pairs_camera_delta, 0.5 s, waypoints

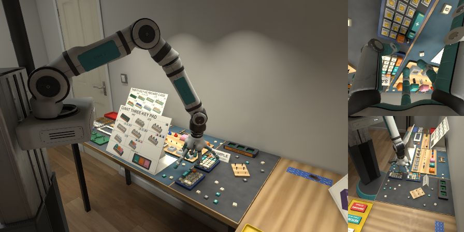R 100 218 1057, -4 87 49, -34 -48 81, 52, tips 0 -34 147, 112 -36 130, 20 28 147, -20 28 147, -112 -36 129. Base. Camera 644, -2 -94 -34

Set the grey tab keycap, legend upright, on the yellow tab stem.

position x=+39 y=+89 z=-160 rotation rx=-9.3 ry=-3.2 rz=-5.4 grip=+1 thumb thumb_x=+0 thumb_y=+0 thumb_z=+0 index index_x=+2 index_y=-1 index_z=-1 middle middle_x=+0 middle_y=+0 middle_z=+0 ring ring_x=+0 ring_y=+0 ring_z=+0 little little_x=+0 little_y=+0 little_z=+0 | base forward=+0 left=+0 turn_left=+0.0
